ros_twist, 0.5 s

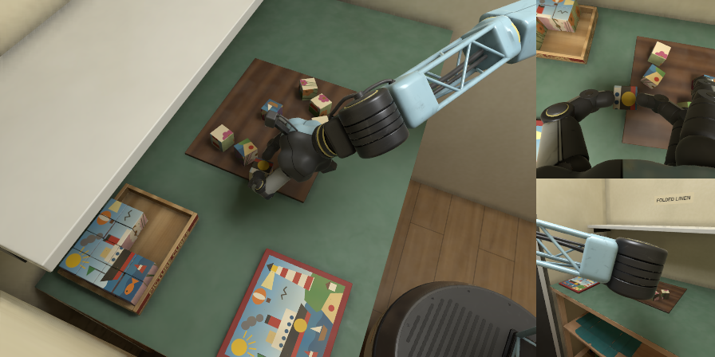R 734 102 98, 64 15 -76, 26 -97 2, 32, tips 0 -29 158, 30 113 166, 0 26 159, -30 110 168. Camera 482 459 738, 29 -45 -84, -83 -56 1

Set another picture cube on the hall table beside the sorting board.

twist: {linear: {x: -0.062, y: 0.046, z: -0.099}, angular: {x: 0.00, y: 0.00, z: -0.12}}
gripper: {position: 0.017}
thumb: {thumb_x: 0.000, thumb_y: 0.000, thumb_z: 0.000}
index: {index_x: 0.000, index_y: 0.000, index_z: 0.000}
middle: {middle_x: 0.000, middle_y: 0.000, middle_z: 0.000}
ring: {ring_x: 0.000, ring_y: 0.000, ring_z: 0.000}
